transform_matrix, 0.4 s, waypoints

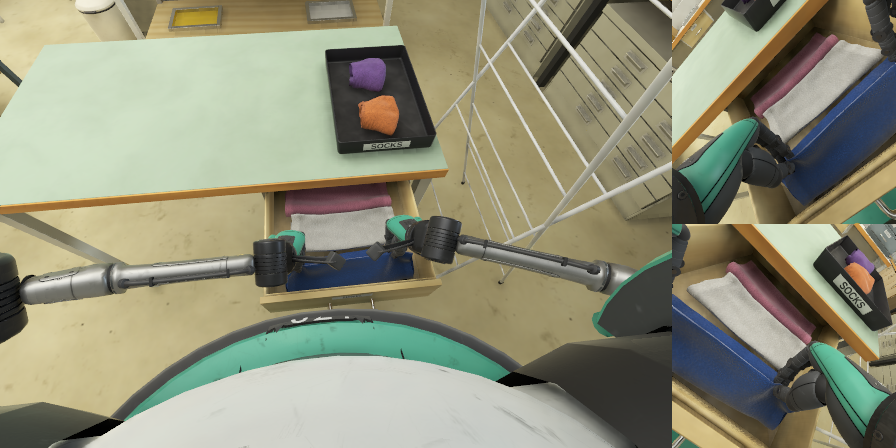R 316 -170 747, -17 -2 -99, 98 12 -17, 0, tips 16 38 125, 22 52 126, 8 51 126, -13 47 122, -28 48 110. L 305 56 743, -17 3 -98, -98 11 18, 0, tips 16 -37 125, 22 -52 126, 5 -52 126, -12 -47 122, -27 -49 109. Base. Head -6 60. Camera 86 -7 1365, 45 -5 -89, -10 -100 0
right matrix: -0.122 0.978 -0.167 0.316 0.993 0.120 -0.022 -0.170 -0.002 -0.168 -0.986 0.747; gripper: 0.000; thumb: 0.016 0.038 0.125; index: 0.022 0.052 0.126; middle: 0.008 0.051 0.126; ring: -0.013 0.047 0.122; little: -0.028 0.048 0.110
left matrix: -0.110 -0.978 -0.174 0.305 -0.994 0.107 0.025 0.056 -0.006 0.176 -0.984 0.743; gripper: 0.000; thumb: 0.016 -0.037 0.125; index: 0.022 -0.052 0.126; middle: 0.005 -0.052 0.126; ring: -0.012 -0.047 0.122; little: -0.027 -0.049 0.109
base: 0.000 0.000 0.000
head: -0.099 1.051

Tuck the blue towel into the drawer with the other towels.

right matrix: -0.122 0.964 -0.236 0.341 0.993 0.118 -0.031 -0.170 -0.002 -0.238 -0.971 0.722; thumb: 0.020 0.078 0.102; index: 0.019 0.029 0.114; middle: 0.005 0.038 0.119
left matrix: -0.110 -0.964 -0.240 0.328 -0.994 0.105 0.033 0.057 -0.006 0.242 -0.970 0.719; thumb: 0.021 -0.078 0.101; index: 0.018 -0.028 0.114; middle: 0.005 -0.040 0.119
head: -0.098 1.049
